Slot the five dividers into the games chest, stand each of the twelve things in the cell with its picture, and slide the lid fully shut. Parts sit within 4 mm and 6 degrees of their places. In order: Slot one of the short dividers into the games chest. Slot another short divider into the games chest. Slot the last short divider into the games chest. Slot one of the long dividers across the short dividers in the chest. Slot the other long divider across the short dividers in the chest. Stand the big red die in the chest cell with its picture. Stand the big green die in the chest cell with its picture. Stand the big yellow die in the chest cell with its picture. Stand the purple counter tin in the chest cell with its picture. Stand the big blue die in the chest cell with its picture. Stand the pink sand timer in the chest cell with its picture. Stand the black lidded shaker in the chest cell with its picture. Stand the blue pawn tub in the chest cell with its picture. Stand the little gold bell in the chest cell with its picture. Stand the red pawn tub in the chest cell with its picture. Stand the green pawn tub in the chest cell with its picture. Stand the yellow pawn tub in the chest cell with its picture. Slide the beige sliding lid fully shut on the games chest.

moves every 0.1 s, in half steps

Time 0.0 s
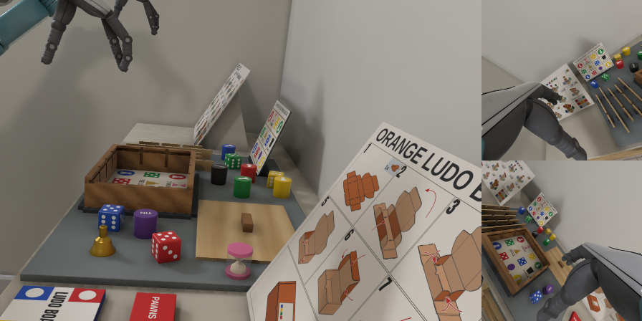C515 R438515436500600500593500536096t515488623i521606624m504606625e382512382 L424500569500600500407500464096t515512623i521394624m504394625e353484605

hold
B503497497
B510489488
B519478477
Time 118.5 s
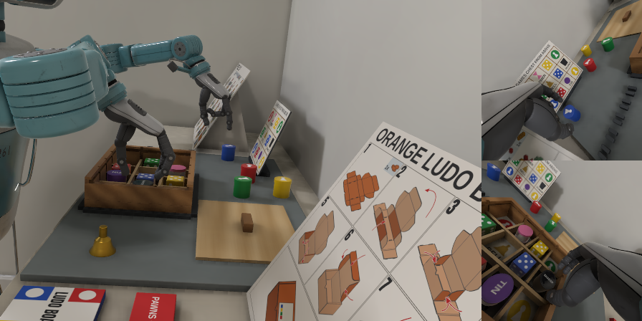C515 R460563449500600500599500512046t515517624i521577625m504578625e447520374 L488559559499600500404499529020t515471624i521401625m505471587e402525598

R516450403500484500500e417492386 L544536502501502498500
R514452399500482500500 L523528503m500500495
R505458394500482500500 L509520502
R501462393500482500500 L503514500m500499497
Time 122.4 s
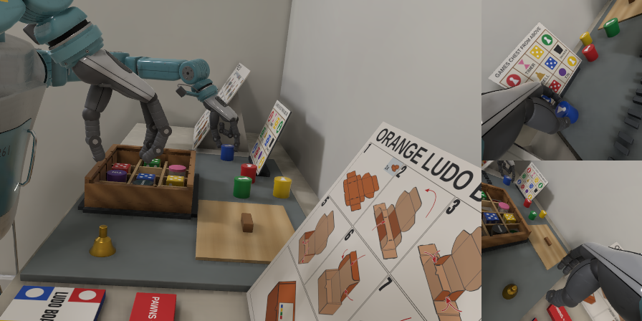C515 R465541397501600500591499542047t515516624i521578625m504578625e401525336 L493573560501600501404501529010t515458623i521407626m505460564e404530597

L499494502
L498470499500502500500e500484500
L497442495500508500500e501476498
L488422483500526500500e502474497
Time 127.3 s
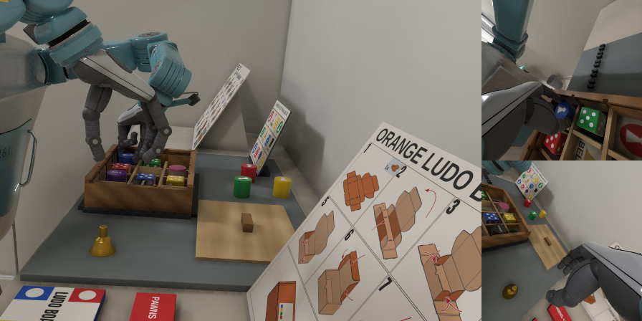C515 R465541397501600500591499542047t515516624i521578625m504578625e401526336 L446571494500600500586500449010t514459623i521407626m505460564e444513543

hold
hold
hold
Lt503504500i500498500
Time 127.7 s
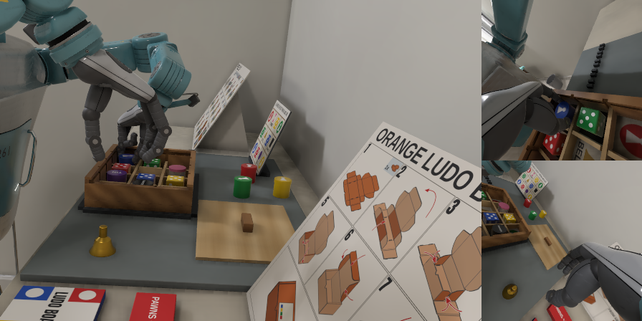C515 R465541397501600500591499542047t515516624i521578625m504578625e401526336 L446571494500600500586500449011t514459623i521407626m505460564e444514543

Lt505503499
Lt506503499
Lt500504500i500498500
Lt497503501
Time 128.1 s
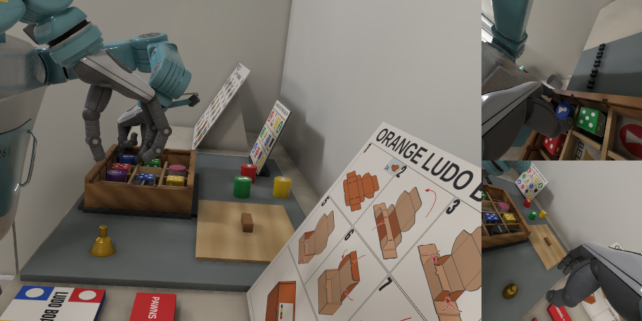C515 R465541397501600500591499542047t515516624i521578625m504578625e401526336 L446571494500600500586500449016t519463622i521405626m505460564e444514543

hold
Li500499500
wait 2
L500494500
L501486498
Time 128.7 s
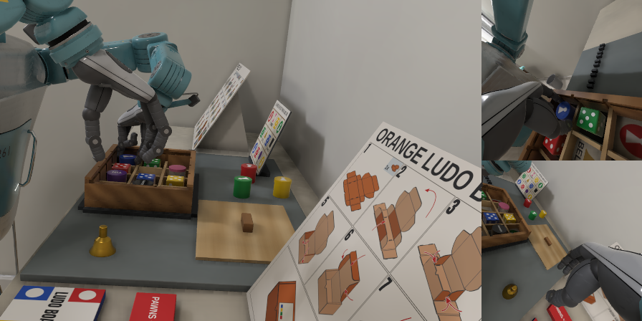C515 R465541397501600500591499542047t515516624i521578625m504578625e401526336 L446571494500600500586500449018t516465623i521404626m505460564e444513543

L502482497i501498499e497488498
L508482496i500500499e497484490
L525482491497500498500t499501501
L543486488497500495500t499502501
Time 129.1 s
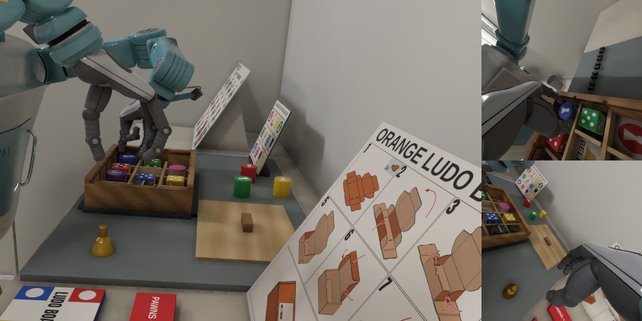C515 R465541397501600500591499542047t515516624i521578625m504578625e401525336 L448567493501600499586499449018t516465623i521404625m505460564e443511542

L557496486496498492500i500499500
L557506486496500492500i500499500
L537514491497500495500
L515518497498500496500
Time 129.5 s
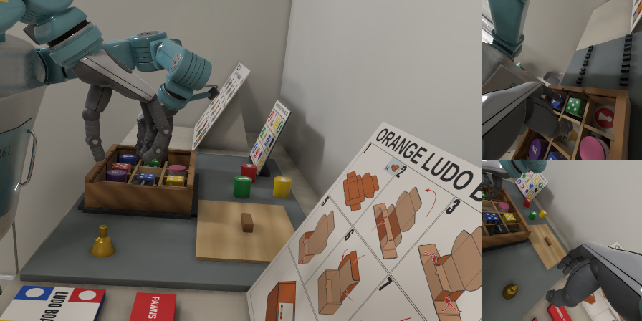C515 R465541396501600500591499542047t515516624i521578625m504578625e401525336 L459567491505600497586494450020t515466624i521403625m505460564e444513538

L500514500
L493506499e499494502
L493502499
L493500499
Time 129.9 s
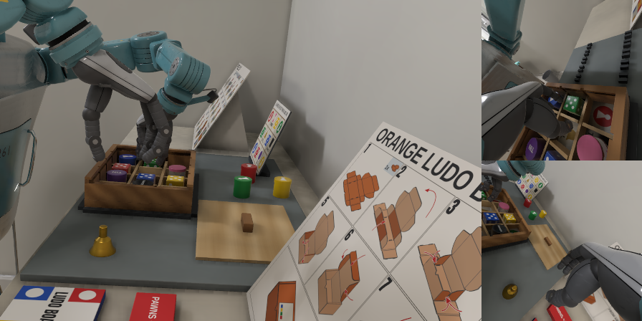C515 R465541397501600500591499542047t515516624i521578625m504578625e401525336 L458569490506600496586493450020t515466624i521403625m505460564e444513538

L497500500
L500498500
L503498500
hold
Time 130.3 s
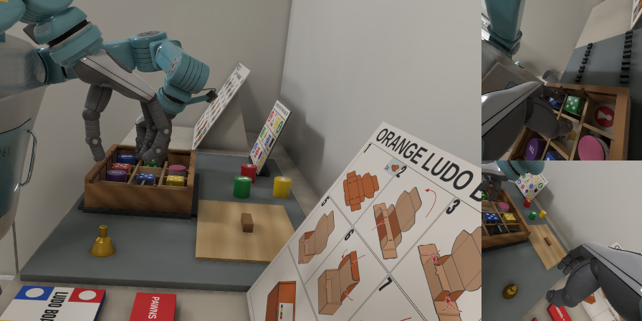C515 R465541397501600500591499542047t515516624i521578625m504578625e401525336 L458569490506600496586493450020t515467624i521403625m505460564e444513538

hold
hold
R490522510500478500500t500505500i500495500m501495500 L499478502
R481546518499456502500 L499460504500494500500
